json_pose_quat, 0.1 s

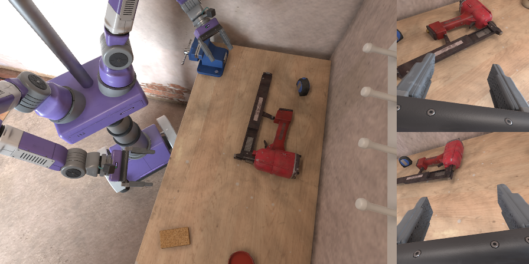R 480 80 257, 40 80 -45, 83 -52 -19, 94. L 197 525 249, 85 10 -51, 7 -100 -7, 77. Camera 796 156 1084, -38 14 -91, 49 87 -8
{"right": {"position": [0.480, 0.080, 0.257], "rotation": [0.321, -0.767, -0.367, -0.418], "gripper": 0.094}, "left": {"position": [0.197, 0.525, 0.249], "rotation": [0.048, -0.869, -0.013, -0.493], "gripper": 0.077}}

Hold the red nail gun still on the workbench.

{"right": {"position": [0.488, 0.125, 0.256], "rotation": [0.303, -0.770, -0.361, -0.431]}, "left": {"position": [0.241, 0.536, 0.249], "rotation": [0.064, -0.887, 0.053, -0.453]}}
